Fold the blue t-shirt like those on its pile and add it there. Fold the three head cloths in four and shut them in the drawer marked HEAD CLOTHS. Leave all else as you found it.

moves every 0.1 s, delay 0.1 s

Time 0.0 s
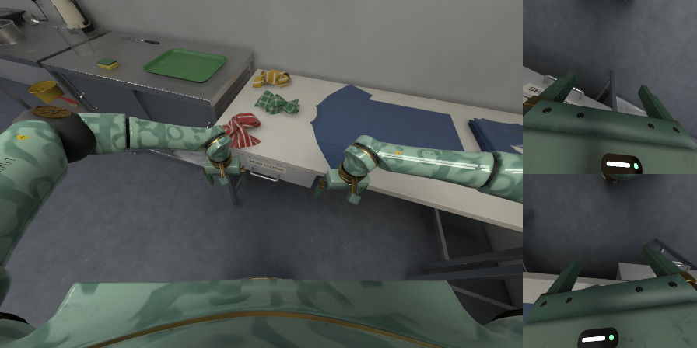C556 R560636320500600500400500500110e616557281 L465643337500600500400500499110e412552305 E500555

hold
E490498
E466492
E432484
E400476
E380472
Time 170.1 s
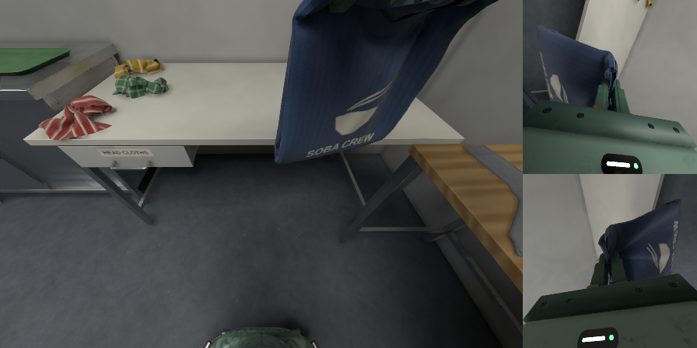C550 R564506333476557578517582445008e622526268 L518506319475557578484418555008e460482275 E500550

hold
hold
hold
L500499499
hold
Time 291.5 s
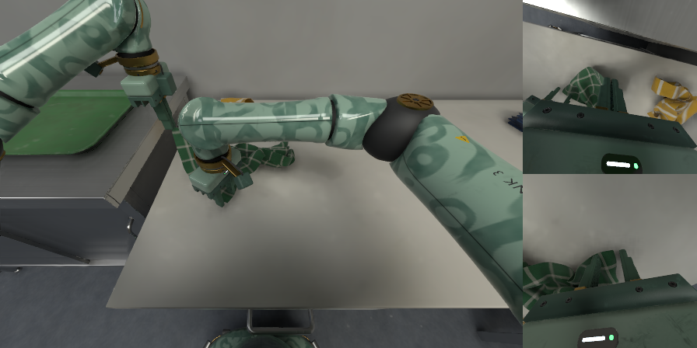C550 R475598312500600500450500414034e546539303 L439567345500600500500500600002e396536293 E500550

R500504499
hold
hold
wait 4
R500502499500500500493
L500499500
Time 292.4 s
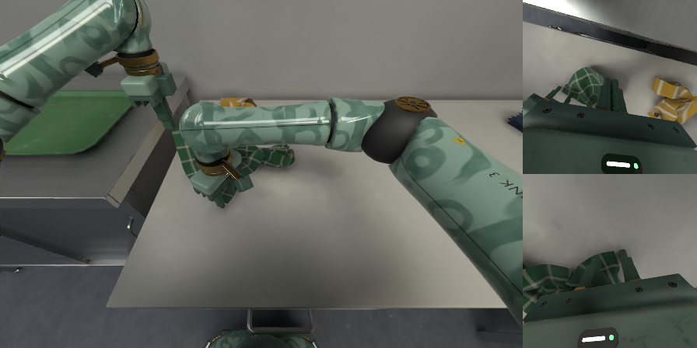C550 R475599312500600501449501414034e546540303 L439567345500600500500500600002e396536293 E500550

hold
R500502499499500500493
hold
R500502499499500500493
hold
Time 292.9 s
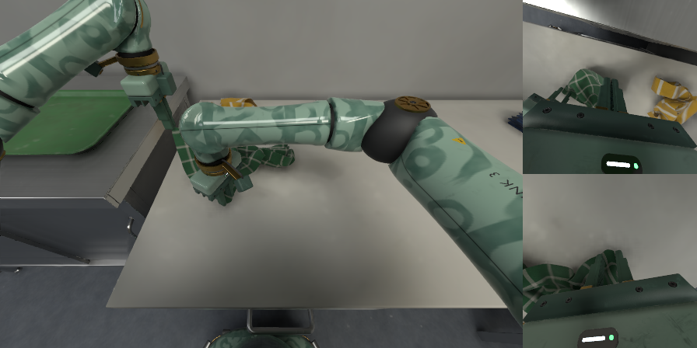C550 R475599312501600501449501414014e546540303 L439567345500600500500500600002e396536293 E500550

R500502498500499500494
hold
R500502499499500500497
hold
R500502499500500500497
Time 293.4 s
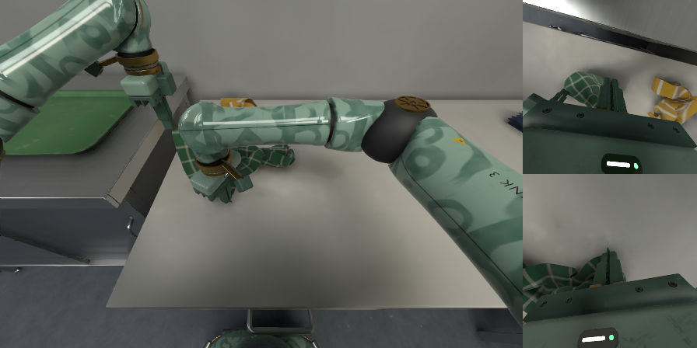C550 R475599312501600501450501414002e546540303 L439567345500600500500500600002e396536293 E500550

hold
hold
R500502499499500500504
hold
hold
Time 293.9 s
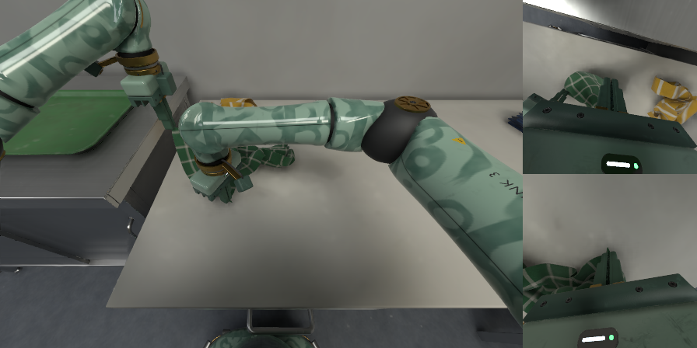C550 R475599312500600501450501414002e546540303 L439567345500600500500500600002e396536293 E500550

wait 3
R504494499500498500500 L502497498
R507484500501496500500 L505493497501501500500
R511472501502495500500 L508488495502501500500e500486499
R515463500502493500500 L510484493502500500500e500480498
R517460500502492500500 L510482492503500500500e500482498
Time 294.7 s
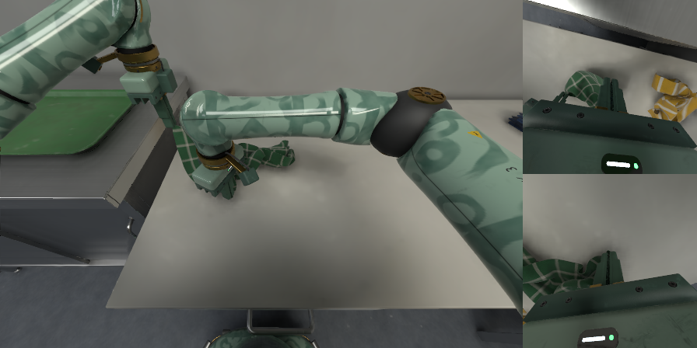C550 R478591312500600503455502411002e551533303 L441563344499600501501499600002e396531292 E500550

R517460500502492500500 L510482491503500500500
R518461500503493499500 L510481490503500500500
R519460499503493499500 L509480489504500500500
R520460499504494498500 L509479488505500500500
R521461499505495498500 L508478487505500500500
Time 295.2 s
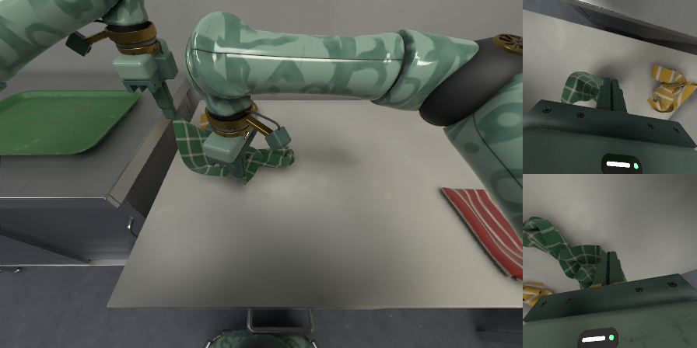C550 R488569312499600508468507406002e561519301 L447554339499600508501492600002e395524291 E500550

R521462499506495498500e517477492 L508477486505500500500
R521461498506495498500e519476490 L509476486505500499500
R522462498505495498500e519476489 L509475485505500500500
R522462497505495498500 L509474484506500500500
R523462497506495498500 L510474483506501500500
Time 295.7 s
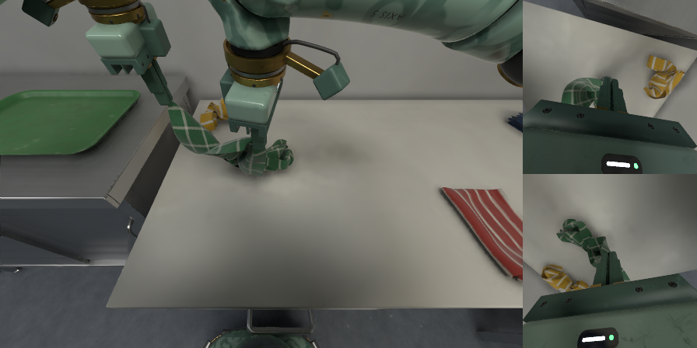C550 R499549312501598518477518404002e571506296 L451541332499598518500482598002e395514287 E500550

R523463496506495498500 L509474482505501500500
R523463496505495499500 L510473482505500500500
R524463496505495499500 L510472481506500500500
R524464495506495498500 L510471479506500500500e502474486
R524465494506495498500 L509470479505500500500
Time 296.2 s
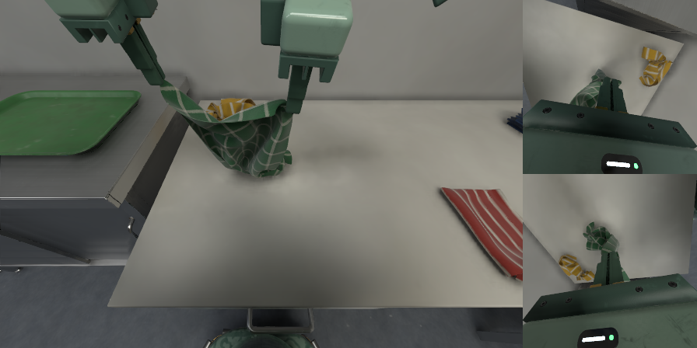C550 R512530310501596529486529405002e582495287 L456527322500596529501471596002e395503282 E500550

R525465494505495498500 L509469478505500500500
R526465494505495499500 L510468478505500500500
R526465494506495499500 L510468477506500500500
R525467494506496498500e519483470 L510469477505500500500e506474479
R521473494505497498500e516479465 L508474480504500500500e505472472
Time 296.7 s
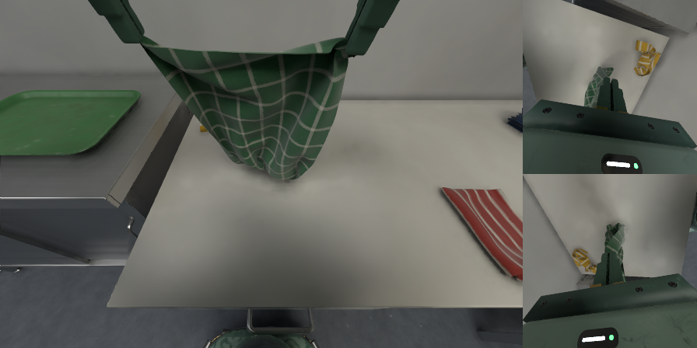C550 R525511307500592539496539408002e592487274 L461510310499592539501461592002e398488272 E500550

R515480495503497499500e512482468 L505480485503500500500e503471467
R508489497e507490481 L502489492e501482476
R503497499501500500500
hold
R500500501 L499500501
